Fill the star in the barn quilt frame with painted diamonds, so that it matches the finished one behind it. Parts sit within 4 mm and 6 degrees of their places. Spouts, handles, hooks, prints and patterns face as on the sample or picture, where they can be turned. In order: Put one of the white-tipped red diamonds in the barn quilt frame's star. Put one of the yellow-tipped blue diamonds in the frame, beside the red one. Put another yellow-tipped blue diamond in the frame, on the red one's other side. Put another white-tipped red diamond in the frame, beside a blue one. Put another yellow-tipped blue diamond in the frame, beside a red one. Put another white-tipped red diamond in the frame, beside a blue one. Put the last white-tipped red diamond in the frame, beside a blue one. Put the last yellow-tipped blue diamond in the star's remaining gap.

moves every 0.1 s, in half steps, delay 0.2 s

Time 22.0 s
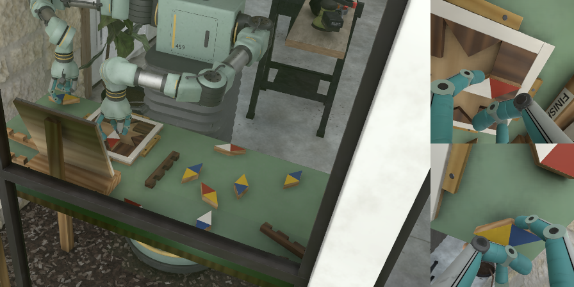C536 R399736626500600500407500536043t500528602i526515647m474514647e365671683 L451735571501600500546500411054t500471603i533481647m467481646e520683565

R596488392503448500500e518462348 L644494427503546500500
R604498383503444500500e529472340 L657500422503550500500
R607504380500442500500 L660502422500552500500
R607506380500442500500 L659502424500552500500
R607512383500444500500 L657504425500552500500
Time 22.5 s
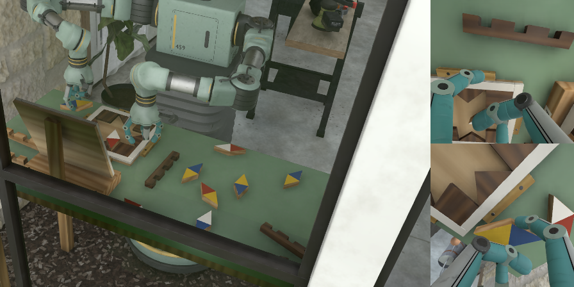C536 R418733605500600502400500502043t500528602i526515647m474514647e369664651 L479732557500600500517500401054t500471602i533481647m467481646e548680556

R600516391502448499500 L646508431502546499500
R587518404500454500500 L629508437500542500500
R564516429500466500500 L594508454500530500500
R538512455499478498500 L558506470500520500500
L524504486
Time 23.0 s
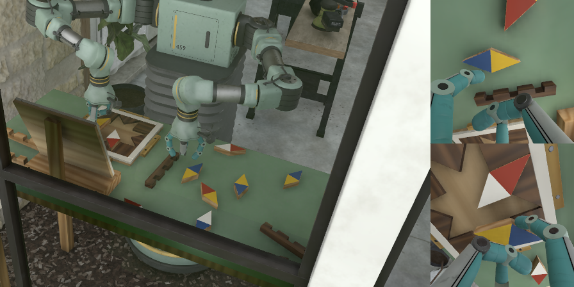C536 R437735584499600502406500467042t500528602i526515647m474514647e384663624 L507733543500600500485500401054t500471602i533481647m467481646e575676556

R503504490
hold
hold
hold
L500504497
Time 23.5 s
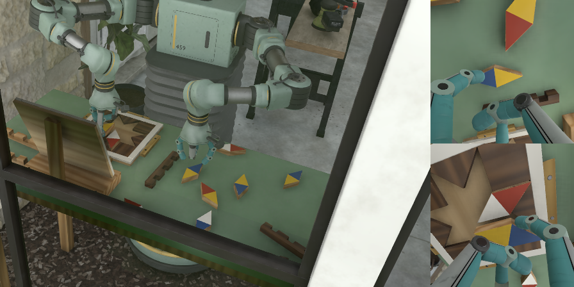C536 R439736581500600502407500463043t500528602i526515647m474514647e385664621 L511733542500600500481500402054t500471602i533481647m467481646e578675557

hold
hold
R499504498
hold
hold
hold
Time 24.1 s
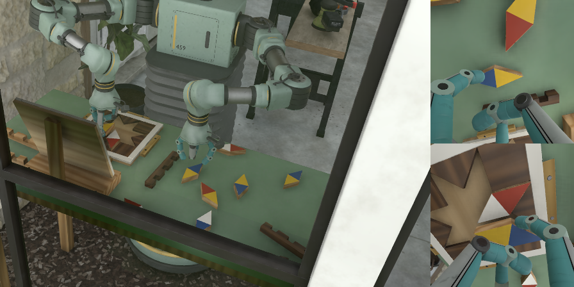C536 R439736581500600502407500463043t500528602i526515647m474514647e385664621 L511733542500600500481500402054t500471603i533481647m467481646e578675557

R496506495 L500514497
R494510492498500501500 L500526497
R494514492 L500542497
R499518496 L500550497
R504520499 L500550497
